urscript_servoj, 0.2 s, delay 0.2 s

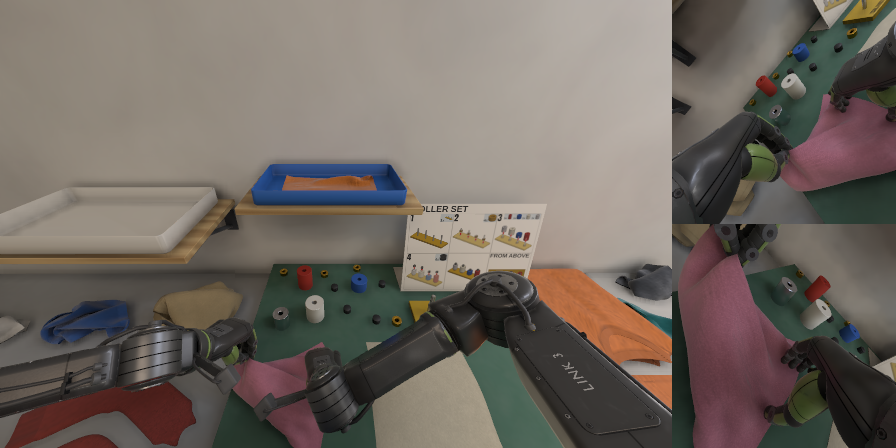R joints 80 10 -115 114 -149 79 -72, 373 45 16, 1 0 -100, 98 21 1, 66, tips 15 7 124, 21 87 125, 4 88 125, -12 88 122, -27 88 110. L joints 72 70 -91 138 39 -60 60, 383 198 103, 3 -1 -100, -94 33 -3, 0, tips 15 -53 119, 22 -58 126, 4 -56 125, -12 -50 122, -28 -52 109. Torso joints 469. Base. Head 0 32. Camera 111 1 612, 85 0 -52, 0 -100 0
servoj([1.3971, 0.1733, -2.0082, 1.9980, -2.5977, 1.3868, -1.2539]) # right
rq_move(80) # right
set_thumb([0.015, 0.007, 0.124]) # right
set_index([0.021, 0.087, 0.125]) # right
set_middle([0.004, 0.088, 0.125]) # right
set_ring([-0.012, 0.088, 0.122]) # right
set_little([-0.027, 0.088, 0.110]) # right
servoj([1.2535, 1.2235, -1.5813, 2.4023, 0.6885, -1.0468, 1.0510]) # left
rq_move(255) # left
set_thumb([0.015, -0.053, 0.119]) # left
set_index([0.022, -0.058, 0.126]) # left
set_middle([0.004, -0.056, 0.125]) # left
set_ring([-0.012, -0.050, 0.122]) # left
set_little([-0.028, -0.052, 0.109]) # left
set_torso([0.469])
set_base([0.000, 0.000, 0.0000])
set_head([0.0026, 0.5501])

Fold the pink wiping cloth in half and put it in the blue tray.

servoj([1.3888, 0.1725, -2.0153, 1.9868, -2.6077, 1.3775, -1.2526]) # right
rq_move(83) # right
set_thumb([0.015, 0.008, 0.124]) # right
set_ring([-0.012, 0.085, 0.122]) # right
set_little([-0.027, 0.087, 0.109]) # right
servoj([1.2537, 1.2238, -1.5812, 2.4017, 0.6894, -1.0454, 1.0497]) # left
set_thumb([0.021, -0.079, 0.101]) # left
set_index([0.019, -0.033, 0.114]) # left
set_middle([0.005, -0.043, 0.119]) # left
set_head([0.0055, 0.5508])
